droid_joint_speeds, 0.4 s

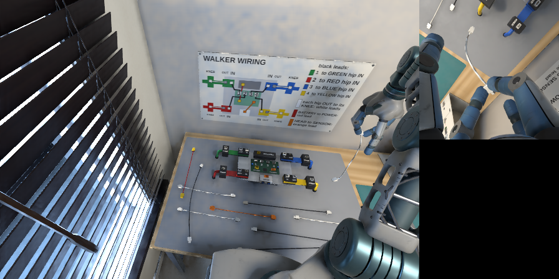R joints 49 -31 34 61 -1 85 -12, 608 -271 294, 0 0 -100, 100 -9 -1, 122, tips 0 -94 157, 9 0 157, 0 47 157, -15 0 161. Torso joints 577. Base. Camera 17 178 805, 65 13 -75, 19 -98 0

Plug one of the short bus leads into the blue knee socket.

[0.04, -0.07, 0.10, -0.17, 0.06, 0.08, -0.30, 0.24, 0.000, 0.000, 0.000, 0.000, 0.000, 0.000, 0.000, 0.000, 0.000, 0.000, 0.000, 0.000, -0.002, 0.000, 0.000, 0.000]
